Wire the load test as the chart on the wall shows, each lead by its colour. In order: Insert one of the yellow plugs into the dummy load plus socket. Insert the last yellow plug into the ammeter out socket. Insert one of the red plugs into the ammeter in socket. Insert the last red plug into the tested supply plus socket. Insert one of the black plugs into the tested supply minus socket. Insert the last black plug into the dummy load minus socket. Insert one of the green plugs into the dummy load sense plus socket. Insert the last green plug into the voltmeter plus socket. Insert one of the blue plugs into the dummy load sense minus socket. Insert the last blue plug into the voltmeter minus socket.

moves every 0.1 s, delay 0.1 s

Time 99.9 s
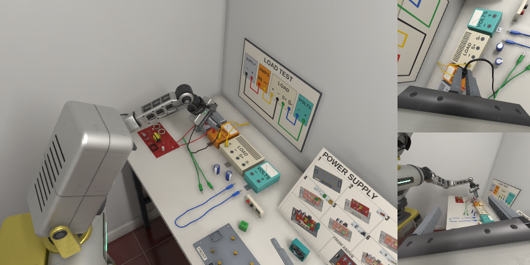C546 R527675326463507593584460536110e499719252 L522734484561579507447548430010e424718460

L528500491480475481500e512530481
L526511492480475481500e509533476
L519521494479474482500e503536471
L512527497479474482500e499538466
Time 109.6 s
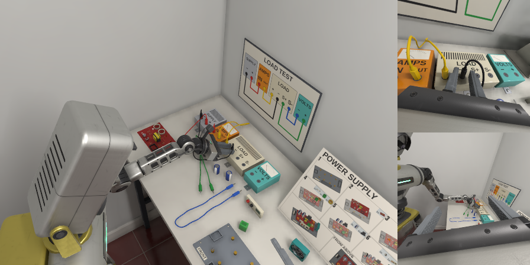C546 R527675326463507593584460536110e499719252 L535763479587542526529500404024e425750430

L483475494499500500500
L482470493494501500500
L483468491486501501500
L484468490473501504500
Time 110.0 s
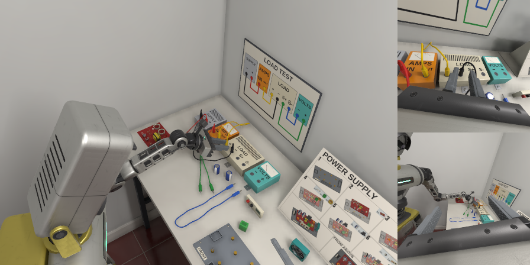C546 R527675326463507593584460536110e499719252 L528753476587543524528496404024e419749431

L485468487462500508500
L485470483458498512500
L484474479458496517500
L483485474460493522500
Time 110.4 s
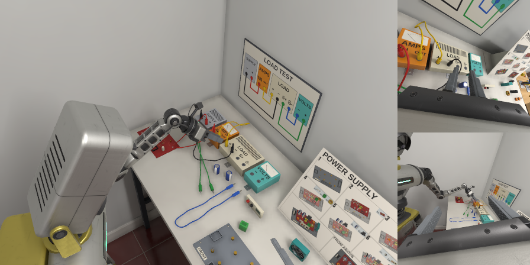C546 R527675326463507593584460536110e499719252 L521740471581558499532454417024e423744439

L482498471463490525500
L485513472466487528500e507485514
L489524476470485530500e498480519
L492531481473482533500e500479519
